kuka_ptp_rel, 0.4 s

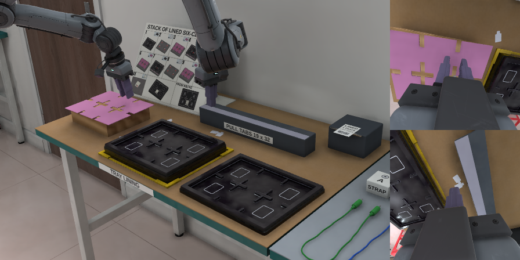R joints 16 5 -37 79 -75 -73 30, 369 -18 111, 1 7 -100, 98 -18 0, 0. L joints -27 40 -13 113 -38 -56 70, 267 299 102, 21 0 -98, 0 -100 0, 24. Torso joints 653. Base. Camera -727 -1087 732, 62 66 -42, 70 -71 -7

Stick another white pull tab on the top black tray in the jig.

R: PTP_REL {A1 -4.23, A2 1.40, A3 2.86, A4 4.74, A5 6.92, A6 -0.76, A7 7.69}
L: PTP_REL {A1 -0.01, A2 -0.02, A3 -0.06, A4 0.01, A5 0.07, A6 -0.02, A7 -0.03}
